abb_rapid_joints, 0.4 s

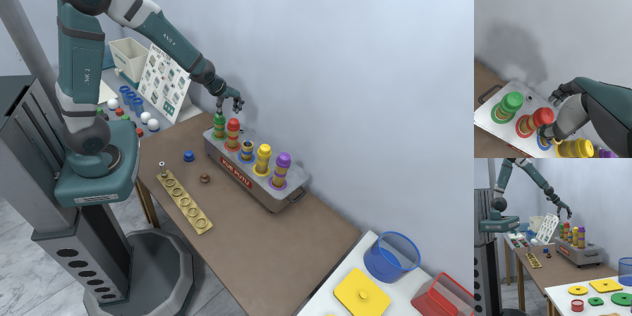R joints -26 11 128 4 0, 481 223 298, 0 0 -100, 90 44 0, 53, tips 15 13 124, 24 81 126, 6 81 125. Torso joints 701. Camera 330 -589 900, 17 68 -72, 98 -18 6
MoveAbsJ [-26.1,11.2,128.0,3.6,-0.2], vmax, fine, tool0;
g_MoveTo 53.4;
Set_thumb [14.9,12.7,124.4];
Set_index [24.1,81.3,125.8];
Set_middle [6.3,80.8,125.2];
Set_torso [701.0];

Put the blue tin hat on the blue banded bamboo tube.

MoveAbsJ [-35.7,7.3,139.5,-3.7,-0.2], vmax, fine, tool0;
g_MoveTo 53.5;
Set_thumb [15.0,12.8,124.5];
Set_index [23.4,80.7,125.8];
Set_middle [6.3,81.4,125.1];
